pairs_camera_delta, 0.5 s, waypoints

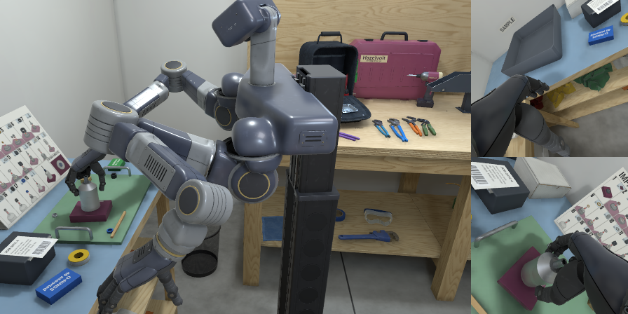R -459 100 1193, 0 90 43, -95 13 -28, 58, tips 15 11 124, 24 83 126, 7 84 125, -10 40 65, -21 39 59. L -163 256 675, 0 91 42, 100 -3 8, 96, tips 15 12 123, 21 -106 124, 4 -106 125, -13 -107 122, -28 -104 102. Base. Camera 699, 1 -91 -42

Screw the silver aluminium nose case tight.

R: position x=-4 y=-1 z=-2 rotation rx=-0.3 ry=-35.1 rz=-16.0 grip=+1 thumb thumb_x=+0 thumb_y=+0 thumb_z=+0 index index_x=+0 index_y=+0 index_z=+0 middle middle_x=+0 middle_y=-1 middle_z=+0 ring ring_x=+0 ring_y=+0 ring_z=-1 little little_x=+0 little_y=+0 little_z=+0 | L: position x=+0 y=+0 z=+0 | base forward=+0 left=+0 turn_left=+0.0
